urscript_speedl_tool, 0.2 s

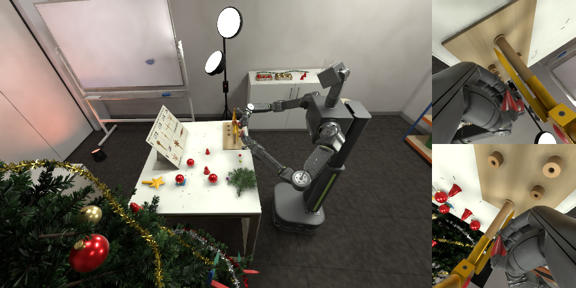R 122 793 1109, -41 -40 -82, -11 92 -39, 13, tips 12 26 104, 20 51 106, 4 53 105, -9 36 47, -18 35 43. L 135 791 991, -28 -44 85, 9 -89 -44, 13, tips 13 -27 104, 20 -52 105, 5 -54 105, -8 -36 47, -18 -35 43. Base. Camera 1916, -4 66 75, 100 7 0

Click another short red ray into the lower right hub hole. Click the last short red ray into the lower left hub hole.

speedl(in_tool([0.005, 0.001, 0.049, 0.37, 0.31, 0.49]), a=5) # right
rq_move(254) # right
set_thumb([0.000, 0.000, 0.000]) # right
set_index([0.000, 0.000, 0.000]) # right
set_middle([0.000, 0.000, 0.000]) # right
set_ring([0.000, 0.000, 0.000]) # right
set_little([0.000, 0.000, 0.000]) # right
speedl(in_tool([0.052, 0.032, -0.011, -0.33, 0.43, -0.44]), a=5) # left
rq_move(254) # left
set_thumb([0.000, 0.000, 0.000]) # left
set_index([0.000, 0.000, 0.000]) # left
set_middle([0.000, 0.000, 0.000]) # left
set_ring([0.000, 0.000, 0.000]) # left
set_little([0.000, 0.000, 0.000]) # left
set_base([0.000, 0.000, 0.00])
